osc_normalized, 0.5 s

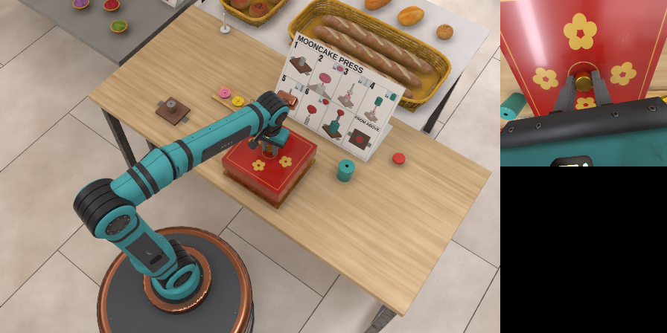R 436 -263 125, 0 0 -100, 21 98 0, 27. Base. Camera -411 -443 1536, 47 14 -87, 25 -97 -2

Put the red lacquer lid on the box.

[-0.004, -0.001, -0.073, 0.000, 0.000, 0.000, 1.00, 0.000, 0.000, 0.000]
